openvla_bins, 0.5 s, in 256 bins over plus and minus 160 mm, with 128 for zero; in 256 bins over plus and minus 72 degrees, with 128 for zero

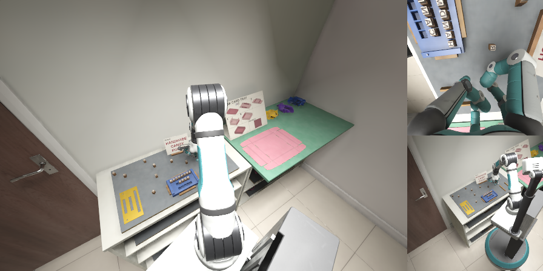R -51 143 971, -6 76 64, 50 -54 68, 33, tips 0 28 100, 25 -8 109, 11 15 147, -16 22 108, -17 -6 146. Base. Camera 854, 0 -74 -67

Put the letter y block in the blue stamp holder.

180 88 202 130 137 130 53 128 128 128 128 128 128 128 128 128 128 128 128 128 128 128 128 128 128
